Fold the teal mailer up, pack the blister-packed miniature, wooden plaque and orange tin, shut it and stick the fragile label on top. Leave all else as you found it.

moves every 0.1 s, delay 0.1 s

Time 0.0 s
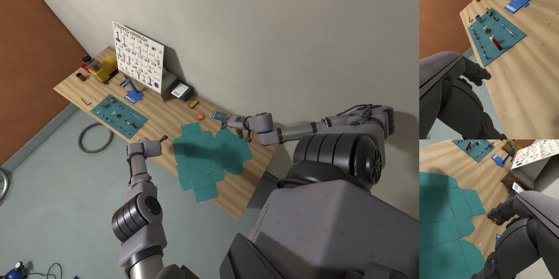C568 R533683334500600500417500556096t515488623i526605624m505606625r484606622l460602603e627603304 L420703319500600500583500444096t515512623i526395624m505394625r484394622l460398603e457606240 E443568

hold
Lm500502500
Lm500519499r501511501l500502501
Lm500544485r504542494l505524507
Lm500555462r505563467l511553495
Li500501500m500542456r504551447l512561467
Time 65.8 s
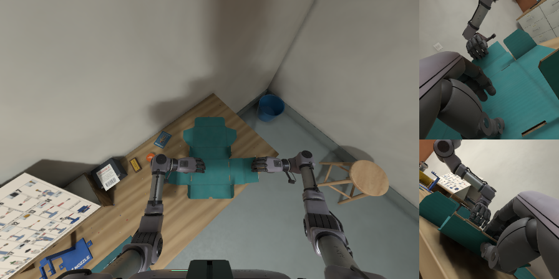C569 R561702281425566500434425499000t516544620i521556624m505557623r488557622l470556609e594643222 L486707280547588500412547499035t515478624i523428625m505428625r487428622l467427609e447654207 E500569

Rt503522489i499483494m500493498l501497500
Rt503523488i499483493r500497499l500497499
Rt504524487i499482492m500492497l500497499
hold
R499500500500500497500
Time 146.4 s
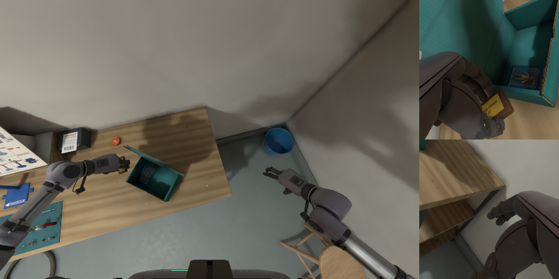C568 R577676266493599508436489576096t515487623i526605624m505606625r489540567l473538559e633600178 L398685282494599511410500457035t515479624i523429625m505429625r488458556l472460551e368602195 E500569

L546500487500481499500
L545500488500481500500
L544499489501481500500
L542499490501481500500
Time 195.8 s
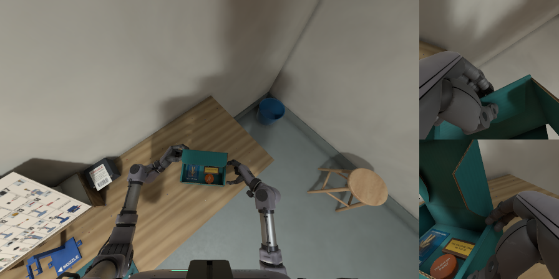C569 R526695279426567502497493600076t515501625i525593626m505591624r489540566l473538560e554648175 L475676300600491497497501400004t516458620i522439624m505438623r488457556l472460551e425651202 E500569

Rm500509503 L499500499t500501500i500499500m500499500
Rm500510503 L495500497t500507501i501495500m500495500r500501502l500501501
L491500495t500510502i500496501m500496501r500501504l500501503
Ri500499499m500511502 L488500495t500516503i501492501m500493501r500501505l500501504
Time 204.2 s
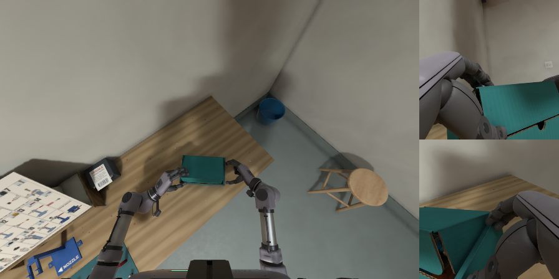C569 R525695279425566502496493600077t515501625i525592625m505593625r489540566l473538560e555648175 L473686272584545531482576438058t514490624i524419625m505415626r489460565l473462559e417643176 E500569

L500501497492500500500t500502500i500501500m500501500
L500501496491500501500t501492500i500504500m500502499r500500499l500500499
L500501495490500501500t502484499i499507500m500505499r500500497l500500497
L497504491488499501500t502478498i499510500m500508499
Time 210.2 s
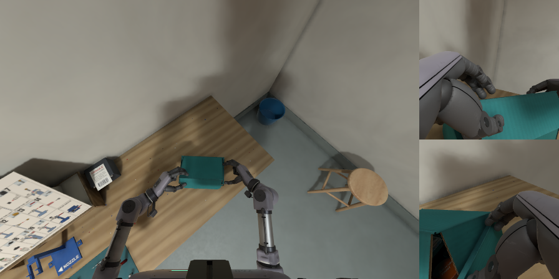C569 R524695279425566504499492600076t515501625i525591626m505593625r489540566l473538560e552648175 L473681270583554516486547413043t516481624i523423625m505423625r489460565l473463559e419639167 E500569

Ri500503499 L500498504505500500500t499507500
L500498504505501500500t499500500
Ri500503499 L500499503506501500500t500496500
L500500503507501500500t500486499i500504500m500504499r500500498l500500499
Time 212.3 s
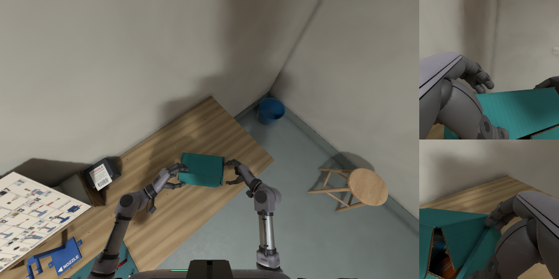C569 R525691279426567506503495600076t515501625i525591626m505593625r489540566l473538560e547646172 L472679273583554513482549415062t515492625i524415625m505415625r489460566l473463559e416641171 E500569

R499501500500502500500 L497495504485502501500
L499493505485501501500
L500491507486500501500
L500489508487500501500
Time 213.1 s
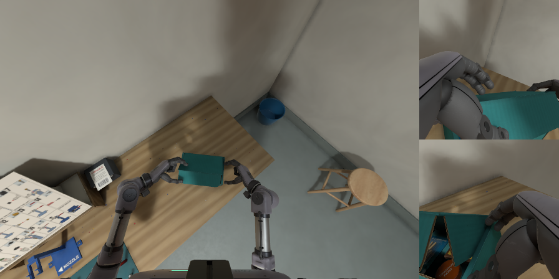C569 R524692279426567508507495600077t515501625i525592626m505593625r489540566l473538560e546646172 L471672278581557487478509403062t515492625i524415625m505415626r489460566l473463559e421646179 E500569

L501491508490500501500
L500495505494500501500
hold
hold
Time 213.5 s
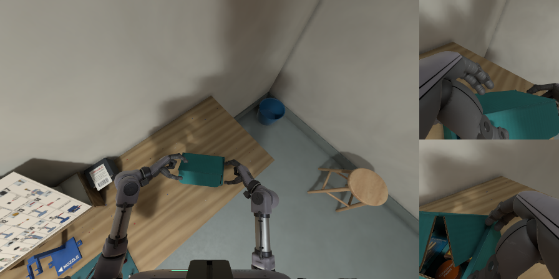C569 R524692279426567508507495600077t515501625i525592626m505593625r489540566l473538560e546646172 L471670280581556481478499402062t515492625i524415625m505415626r489460566l473463559e422647184 E500569

R499501500 L501501499i500499500m500499500
R495505501 L500504497503500499500t500501500i500498500
R493509501 L499508496507500499500t500502500m500498500
R494512500 L498510495508499499500i500498500
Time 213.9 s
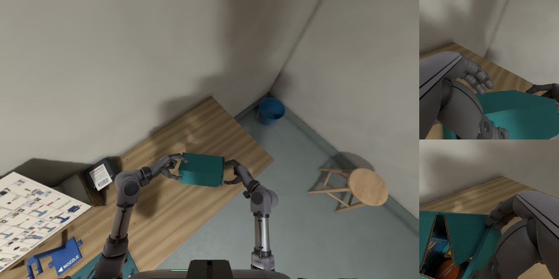C569 R522694279426567508507495600077t516501625i525592626m505593625r489540566l473538560e544646173 L471671279581556484478504402064t515492625i524414625m505414625r489460566l473463559e421647182 E500569

R498513499 L499510495508499499500t500499500i500501500m500501500
R500509499 L499510494508499499500t500496500i500503500m500503500
R500508498 L498509495508499500500t500500499i500502500m500501500
L499507496508500500500t500498500i500503500m500503500
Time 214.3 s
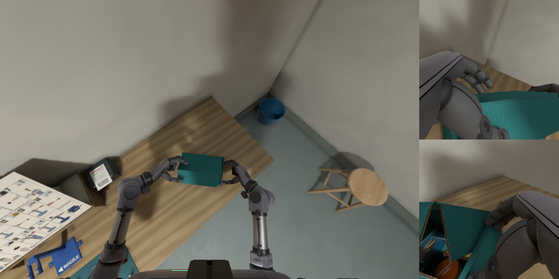C569 R522695279425566510507492599077t515501625i525592626m505593625r489540566l473538560e545646173 L471676277582557492480516403061t515491625i524415625m505415626r489460566l473463559e420645177 E500569

L500504499508500499500t500495500i500504500m500504499
Ri500501500 L500503499508500499500t501486500i499508500m500508499r500500497l500500498
L499503499509501499500t501476497i499512499m500512498
L499503500509501499500t501476496i499512499m500512498r500500497l500500497
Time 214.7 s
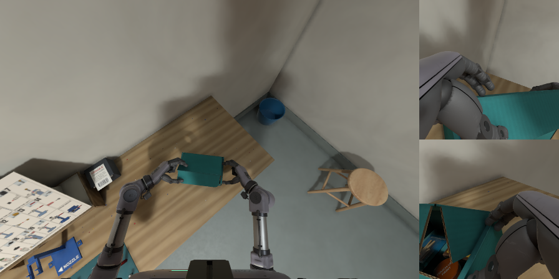C569 R522695279425566510507492599077t515501625i525592626m505593625r489540566l473538560e545646173 L471677277582557498479526406049t516484625i523421625m505420625r489460564l473463558e418643176 E500569

L500503501510500499500t501479495i499513498m500513498r500500497
Ri500502500 L500503500510500499500t500494498i500505499m500506499l500500498
L500502500510501499500t499502500i500499500m500502500r500500498l500500498
L500503500511501499500t499506502m500499501r500500501l500500499
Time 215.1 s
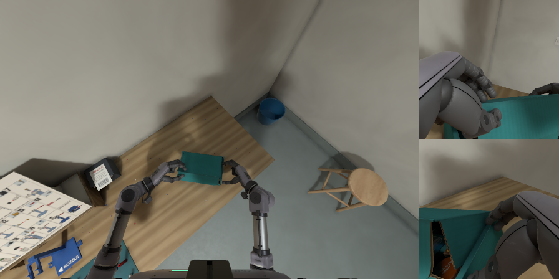C569 R522696279425566510507492599077t515501625i525593625m505593625r489540566l473538560e545646173 L471678277583555505479540411019t517466621i522434624m505431623r489460561l473463555e416642176 E500569

L500502500511501499500t498509502i500495501m500497501r500500503l500500503
Ri500500499 L500502500510501499500t498510502i500496501m500496501r500500505l500500505
L501503501510501499500t498507501i500498501m500499501r500500504
L501504500510501499500t499505501m500500501
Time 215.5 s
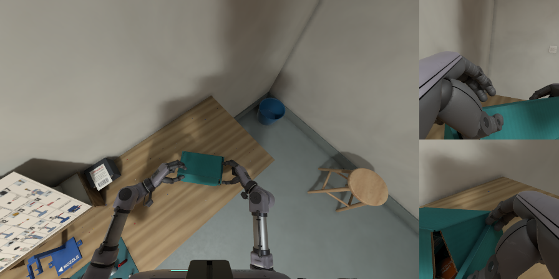C569 R522696279425566510506492599077t515501625i525594624m505593625r489540566l473538560e545646173 L471679278584553514479555420036t516478624i523428625m505428625r489460565l473463559e414642177 E500569

L500504499510501499500t499502501
Ri500499501 L500504499510501499500
L500504499509501499500
L501502499506501499500t499499500
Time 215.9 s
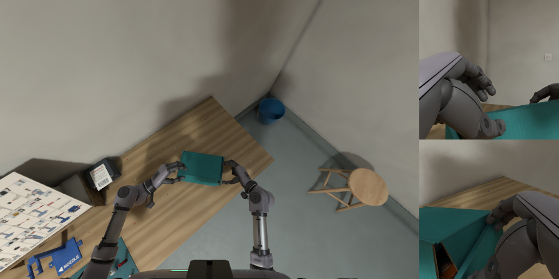C569 R522696279425566510506492599078t515501625i525594625m505593625r489540566l473538560e545646173 L471681277585550519478565428038t515481625i523428625m505428625r489460566l473463560e413642179 E500569

Ri500498501 Lt499498500
hold
Lt499497500
Ri500498501
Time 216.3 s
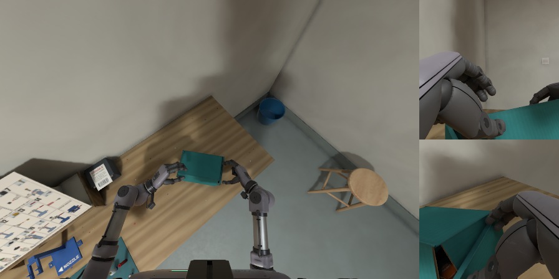C569 R522696280425566510507492599077t515501625i525593625m505593625r489540566l473538560e545646173 L471681277585548521478568430037t515480625i523428625m505428625r489460566l473463560e413643179 E500569

Lt499499499i500499500m500498500
Ri500497501 L500500500499498502500t499504499i500495500m500495500
L500499499497496503500t499500499i500499500m500499500
L500499498496495503500t498504500i500497500m500497500
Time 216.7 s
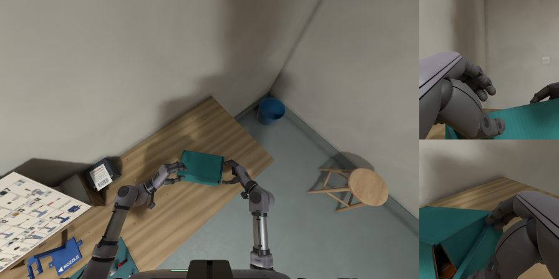C569 R522695280425566510507492599077t515501625i525593626m505593625r489540566l473538560e545646173 L470681277583551522479566428041t515481624i523425625m505425625r489460566l473463560e413642177 E500569

L500499498496495503500t499503500
L500498498497496503500t499508500i500495500m500495500
Ri500497500 L500498498497496503500t500504500i500499500m500499500
L500498498497495503500t500506500i500497500m500497500
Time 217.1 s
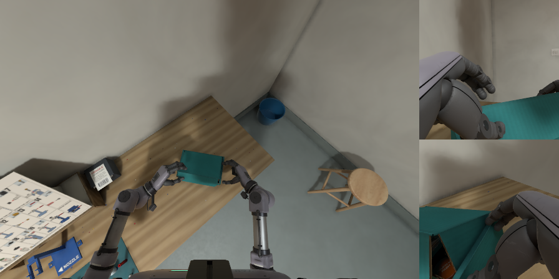C569 R522695280425566510507492599077t515501625i525593626m505593625r489540566l473538560e545646173 L470680277580555524480562424048t514485624i523422625m505422625r489460566l473463560e415641173 E500569

L500498498497495503500t500503500
L500499498497495503500t501504500i500495500m500495500
L499499498496495503500t501499500i500498500m500498500
L500498498496495503500t501502500i500496500m500496500
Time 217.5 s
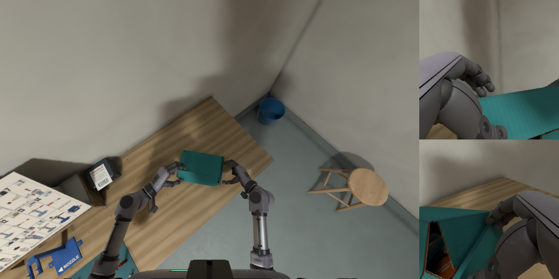C569 R522696280425566510507492599077t515501625i525593625m505593625r489540566l473538560e545646173 L470680276575560527484556419056t515489624i524419625m505418625r489460566l473463560e418640168 E500569

L500498498497495503500t500501500i500498500m500498500
L500499499497495503500t500504500i500495500m500495500
L500499499496496503500t500501500i500499500m500499500
L500501500495498503500t500504500i500496500m500496500
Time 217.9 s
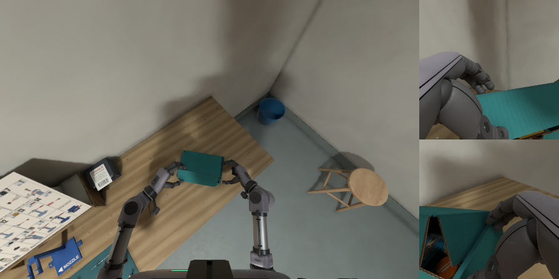C569 R522696280425566510507492599077t515501625i525593625m505593625r489540566l473538560e545646173 L469679276571565529487551415062t515491624i524415625m505415625r489460566l473463560e425640164 E500569

L500504501493499502500t500506500i501494500m500494500
L501505503492500501500t500509500i501491500m500490500
L501505503492500501500t500511500i501490500m500488500
L501505503492500502500t500509500i501491500
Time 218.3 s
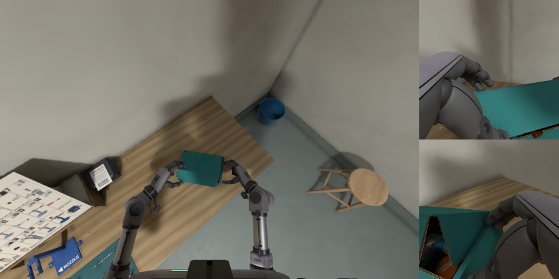C569 R522696280425566510507492599077t515501625i525593625m505593625r489540566l473538560e545646173 L469681276569569523487543411076t515498624i525408625m505407625r489460566l473463560e430642165 E500569

L501505502493500502500t500506500
Ri500496500 L500503501495500501500m500499500
hold
hold
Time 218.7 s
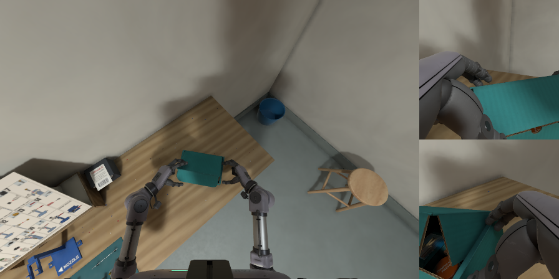C569 R522696280425566510507492599077t515501625i525593625m505593625r489540566l473538560e545646173 L469682277568572516486534407092t515506624i525400625m505400625r489460566l473463560e433643167 E500569

Lm500501500
L501500500501500500500t500499500
L500501500502500500500i500501500
L500501501503500499500m500502500
Ri500496501 L500501502504500499500m500501500
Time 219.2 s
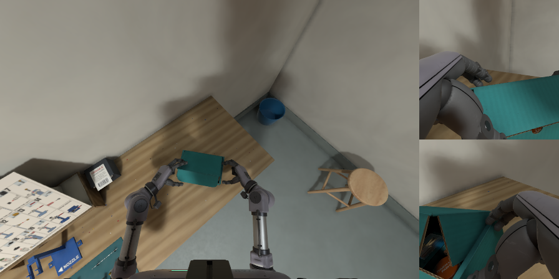C569 R522696280425566510506492599077t515501625i525593625m505593625r489540566l473538560e545646173 L469683277568571518486536408090t515505624i525401625m505400625r489460566l473463560e432643167 E500569

L500501502505500499500t500498500i500501500m500502500
L500502501506500499500t500497500
L500503501507500499500t500491501i500504501m500505500r500500499l500500499
L501503502509500498500t500483501i499509501m500509500r500500497l500500497
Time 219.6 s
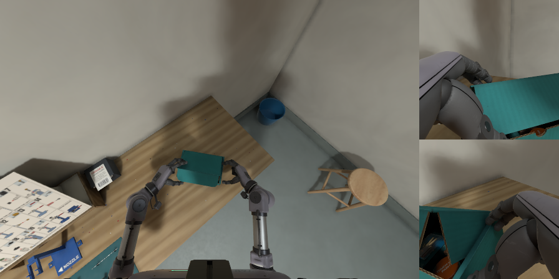C569 R522696280425566510507492599077t515501625i525593625m505593625r489540566l473538560e545646173 L469683278569569524487544411086t515503624i525402626m505402625r489460566l473463560e430643167 E500569

L501503502509500498500t500482501i499510501m500510500
L500503502508500499500t501479500i499510501m500512500r500500497
L500504502507500499500t501482499i500509500m500514499r500500497l500500498
L500504501507500499500t502481498i499513499m500518498l500500498
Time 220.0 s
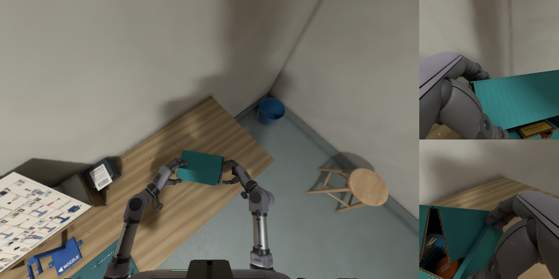C569 R522696280425566510507492599077t515501625i525593625m505593625r489540566l473538560e545646173 L470684280570563532488556418067t514490625i524409627m505406625r489460562l473463557e425642169 E500569

L501504501507500498500i499514499m500518498r500500497l500500498
Ri500496501 L500504501507500498500i499514499m500518498r500499497l500500498
L500504500507500499500m500516499l500499498
L500504500507500499500t503488499i499511500m500513499r500499498l500499498
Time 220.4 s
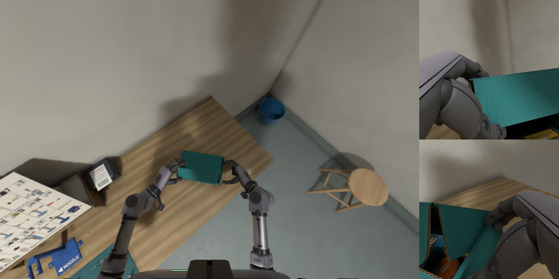C569 R522695280425566510507492599077t515501625i525592626m505593625r489540566l473538560e545646173 L470684281572556541490567427059t514486625i524413626m505411625r488459558l473462554e421643171 E500569

L499503500507500499500t503492499i500506500m500508499r500499498l500499498
L499503500504500499500t503498500i500503500m500505500
Lt502502500i500501500m500502500r500499499l500499499
Lt501504500i500499500m500501500r500499499l500499499
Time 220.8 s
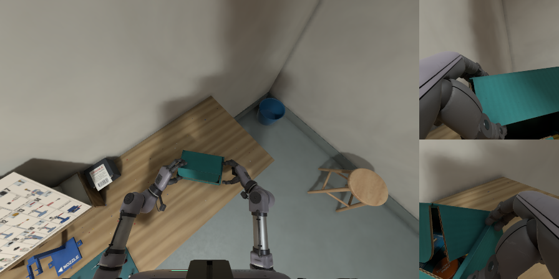C569 R522695280425566510507492599077t515501625i525592626m505593625r489540566l473538560e545646173 L470685282572552546491573432059t516487625i524413626m505412625r488458556l473461552e420643173 E500569

Lt500505500m500499500r500499500
Lt500498500i500505500m500506500r500500501l500500501
Lt499495500r500501502
Lt500490499i499507499m500508499
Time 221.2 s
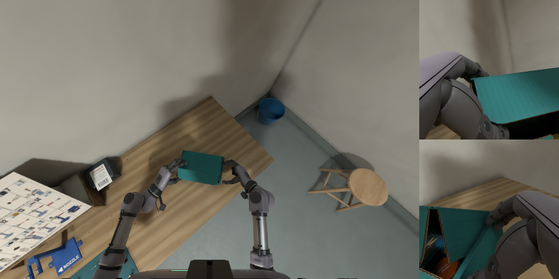C569 R522695280425566510507492599077t515501625i525592626m505593625r489540566l473538560e545646173 L470685282572552545491572431057t516488625i524416626m505415625r488458557l472461552e420643173 E500569

Ri500496500 Lt499504500i500499500m500501500r500501506l500501505
Lm500499500
Lt500509500r500501506l500501505
Lt500503500m500499500r500501504l500501504
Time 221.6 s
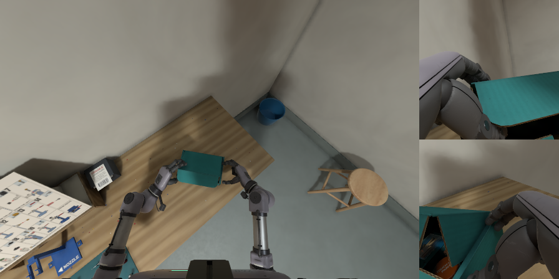C569 R522696280425566510507492599077t515501625i525593625m505593625r489540566l473538560e545646173 L470685282572553545491572431059t515490625i524416626m505416625r489459562l473462556e420643173 E500569

Lr500501503
L500499498497500501500t500503500i500496500m500496500
L500499497493500501500i500498500m500497500
L500499496490500501500t500503500i500496500m500497500
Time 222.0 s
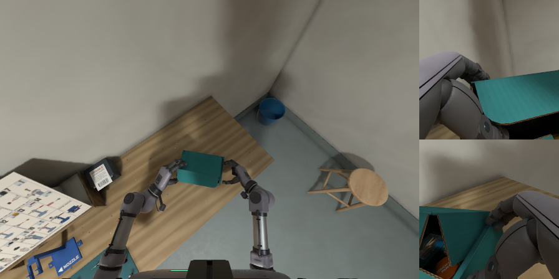C569 R522696280425566510507492599077t515501625i525593625m505593625r489540566l473538560e545646173 L470685281572555542490569428066t515494624i524413626m505412625r489460566l473463560e421643172 E500569

L500498496489500502500i500499500m500499500
L500498496489500502500t500503500i500496500m500497500
L500498496489500502500t500503500m500498500
L499498496489500502500t500505500i500496500m500496500
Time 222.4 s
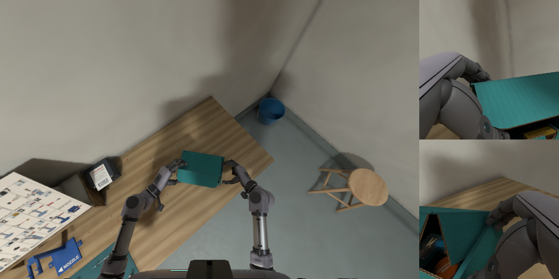C569 R522696280425566510507492599077t515501625i525592625m505593625r489540566l473538560e545646173 L470684280571562534488557419072t515496625i524411626m505409625r489460566l473463560e425642168 E500569

L500498496489500502500t500505500m500498500
L500499496488500502500t501505500i500496500m500496500
L500499497488500502500t501505500i500496500
L500499497491497503500t501505500i500495500m500496501
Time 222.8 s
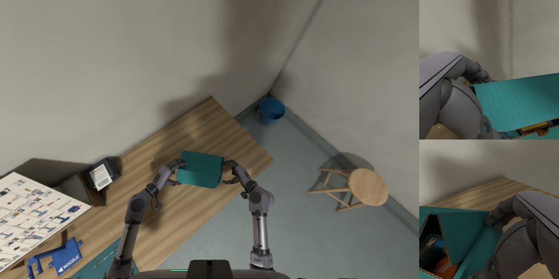C569 R522696280425566510507492599077t515501625i525593625m505593625r489540566l473538560e545646173 L469684278569569523487543411083t515503624i525406626m505403625r489460566l473463560e431643167 E500569

L502498496494491504500t501507499i501493500m500493500
L504497494497487504500t501508498m500492500
L504497495498486504500i500496499m500494499
L503497497498490503500t500501500m500499500
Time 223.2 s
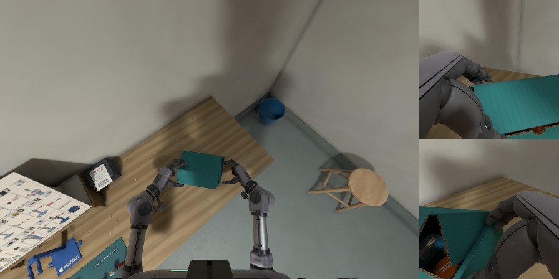C569 R522696280425566510507492599077t515501625i525593625m505593625r489540566l473538560e545646173 L470683276562574526497535406096t516511623i526398626m505394625r489460566l473463560e448641161 E500569

L501499498499495501500t500498501m500503500
Li500499500
hold
Lm500503500
